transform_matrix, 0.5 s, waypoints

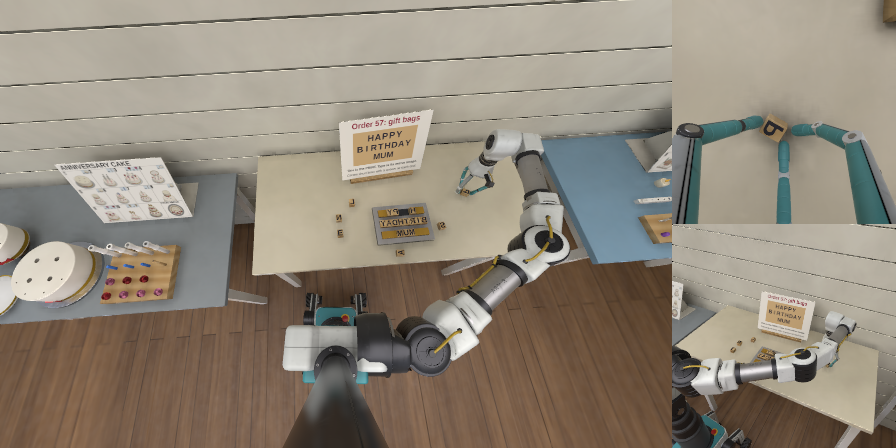R 626 -549 22, -3 -6 -100, 41 91 -7, 33, tips 0 -38 199, 13 10 199, -13 7 199. Base. Camera 115 -10 920, 36 1 -93, 1 -100 -1
matrix: -0.909 0.415 -0.028 0.626 0.416 0.907 -0.060 -0.549 0.000 -0.066 -0.998 0.022; gripper: 0.033; thumb: 0.000 -0.038 0.199; index: 0.013 0.010 0.199; middle: -0.013 0.007 0.199
base: 0.000 0.000 0.000

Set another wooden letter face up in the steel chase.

matrix: -0.915 0.403 -0.031 0.626 0.404 0.913 -0.063 -0.549 0.003 -0.070 -0.998 0.022; gripper: 0.012; thumb: 0.000 -0.029 0.200; index: 0.010 0.006 0.200; middle: -0.008 0.005 0.200
